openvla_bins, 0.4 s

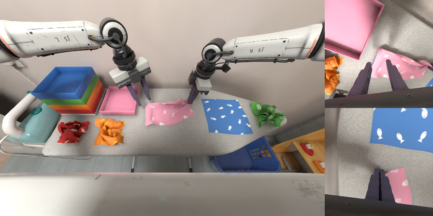R 144 -38 561, -9 57 82, 0 82 -57, 2. L -84 -36 482, 18 63 76, 81 -53 25, 39. Base. Head 0 55. Camera 1344, 0 -57 -82

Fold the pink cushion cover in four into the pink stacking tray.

128 128 128 128 128 128 0 129 120 132 113 87 95 78 128 128 128 128 128
